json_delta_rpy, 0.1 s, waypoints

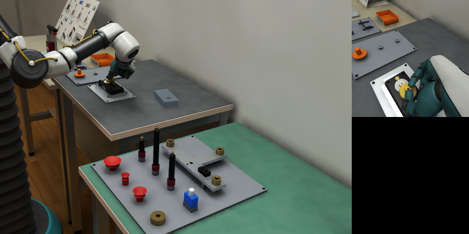R 439 -283 51, -28 44 -85, 88 47 -5, 1, tips 18 34 106, 19 54 107, 7 45 63, -10 43 56, -22 42 51. Base. Camera -303 -1439 567, 61 65 -44, 74 -67 5

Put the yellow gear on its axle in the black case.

{"arm": {"position": {"x": 0.1, "y": 0.0, "z": -9.7}, "rotation": {"roll": 0.2, "pitch": 0.3, "yaw": 0.1}, "grip": 0.00, "thumb": {"thumb_x": -1.6, "thumb_y": 2.9, "thumb_z": -3.0}, "index": {"index_x": 1.0, "index_y": -5.9, "index_z": -3.8}, "middle": {"middle_x": 0.0, "middle_y": 0.0, "middle_z": -0.1}, "ring": {"ring_x": -0.1, "ring_y": 0.2, "ring_z": 0.0}, "little": {"little_x": 0.4, "little_y": 0.0, "little_z": -0.1}}, "base": {"forward": 0.0, "left": 0.3, "turn_left": 0.0}}
